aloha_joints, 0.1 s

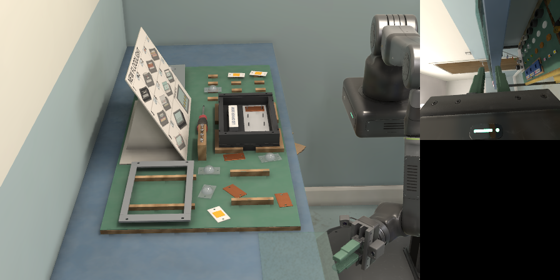R joints -85 86 68 43 -70 72, 306 655 2, 71 71 0, 0 0 -100, 20. Torso joints 526. Base. Camera 556 1758 932, 2 -87 -49, -100 -1 -3
[-1.489, 1.497, 1.181, 0.758, -1.227, 1.257, 0.18, 0.526, 0.000, 0.000, 0.000]

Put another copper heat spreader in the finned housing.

[-1.519, 1.456, 1.214, 0.792, -1.232, 1.242, 0.18, 0.526, 0.000, 0.000, 0.000]
